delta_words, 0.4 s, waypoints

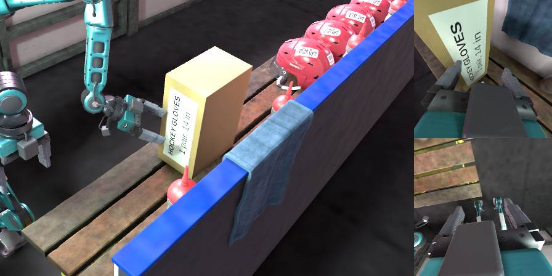R -285 732 645, 0 100 0, -61 0 -79, 94. L -14 864 992, 90 42 12, 6 16 -99, 94. Camera 1577, 10 67 74, 99 -14 0

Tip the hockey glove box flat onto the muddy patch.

R right 0 L left 3 down 2 away 47 tipaway 5 cw 2 tipleft 1
